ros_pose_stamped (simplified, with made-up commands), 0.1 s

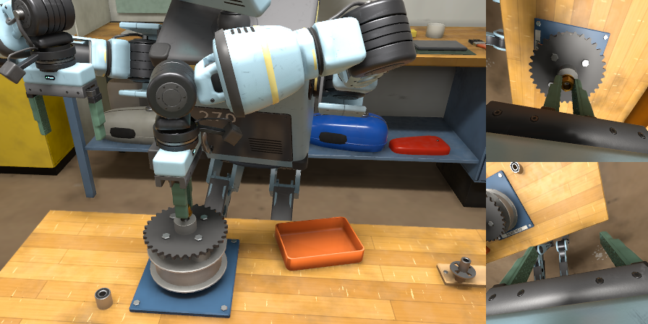R 429 -237 1023, 0 1 -100, 1 -100 -1, 103. L 497 -1 937, -1 0 -100, 100 10 -1, 18. Base. Camera 1024 226 1344, -85 -20 -49, -23 97 0
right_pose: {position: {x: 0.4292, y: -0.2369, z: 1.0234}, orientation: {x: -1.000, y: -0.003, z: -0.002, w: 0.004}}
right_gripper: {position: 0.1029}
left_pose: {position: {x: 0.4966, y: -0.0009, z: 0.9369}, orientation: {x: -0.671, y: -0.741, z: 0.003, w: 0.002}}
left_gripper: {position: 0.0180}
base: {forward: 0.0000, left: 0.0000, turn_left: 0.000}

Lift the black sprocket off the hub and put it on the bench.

right_pose: {position: {x: 0.4362, y: -0.2111, z: 1.0170}, orientation: {x: -1.000, y: -0.013, z: 0.000, w: 0.003}}
right_gripper: {position: 0.0700}
left_pose: {position: {x: 0.4980, y: 0.0038, z: 0.9539}, orientation: {x: -0.690, y: -0.724, z: 0.003, w: 0.002}}
left_gripper: {position: 0.0000}
base: {forward: 0.0001, left: 0.0000, turn_left: 0.000}
